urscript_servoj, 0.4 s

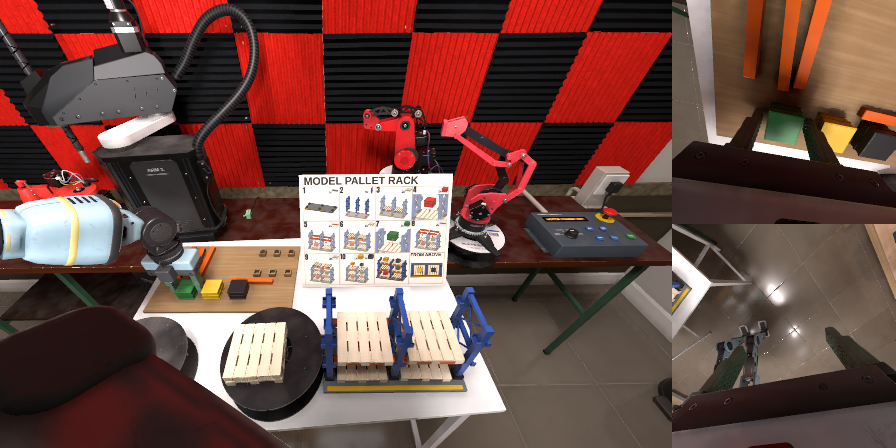R joints 111 87 -66 127 -77 107 -138, 338 -409 313, 0 -1 -100, 0 -100 1, 110. L joints 113 84 -121 91 89 -59 34, 380 574 30, 0 0 -100, 45 -89 0, 56. Torso joints 431. Base. Head 27 40. Camera 176 38 601, 68 35 -64, 45 -89 0
servoj([1.9368, 1.5164, -1.1499, 2.2221, -1.3476, 1.8680, -2.4042]) # right
rq_move(0) # right
servoj([1.9714, 1.4631, -2.1045, 1.5932, 1.5568, -1.0249, 0.5990]) # left
rq_move(126) # left
set_torso([0.431])
set_base([0.000, 0.000, 0.0000])
set_head([0.4699, 0.6987])

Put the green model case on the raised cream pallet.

servoj([1.9705, 1.4638, -2.1029, 1.5937, 1.5562, -1.0257, 0.5990]) # left
rq_move(181) # left
set_base([0.000, 0.000, 0.0006])
